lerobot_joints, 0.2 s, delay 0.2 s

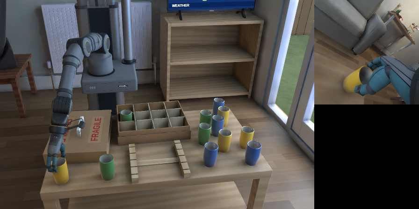R joints 17 70 9 50 -28 25 26, 693 -144 533, 0 0 -100, 93 -36 0, 47, tips 13 8 104, 18 68 105, 3 68 105. Torso joints 266. Base. Camera 1556 101 1256, -86 12 -49, 14 99 0
{"j1.pos": 16.8, "j2.pos": 70.0, "j3.pos": 9.3, "j4.pos": 50.0, "j5.pos": -27.7, "j6.pos": 25.4, "j7.pos": 26.4, "grip.pos": 58, "thumb_x.pos": 13.0, "thumb_y.pos": 8.5, "thumb_z.pos": 104.4, "index_x.pos": 17.5, "index_y.pos": 67.7, "index_z.pos": 105.4, "middle_x.pos": 3.2, "middle_y.pos": 68.1, "middle_z.pos": 105.4, "t1.pos": 265.5, "forward.pos": 0.0, "left.pos": 0.0, "turn_left.pos": 0.0}

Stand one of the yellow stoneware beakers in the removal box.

{"j1.pos": 20.2, "j2.pos": 56.4, "j3.pos": 14.8, "j4.pos": 64.0, "j5.pos": -26.9, "j6.pos": 25.3, "j7.pos": 19.0, "grip.pos": 40, "thumb_x.pos": 13.9, "thumb_y.pos": 26.3, "thumb_z.pos": 102.4, "index_x.pos": 16.9, "index_y.pos": 56.2, "index_z.pos": 104.1, "middle_x.pos": 4.1, "middle_y.pos": 60.8, "middle_z.pos": 104.2, "t1.pos": 265.6, "forward.pos": 0.2, "left.pos": 0.1, "turn_left.pos": 0.0}
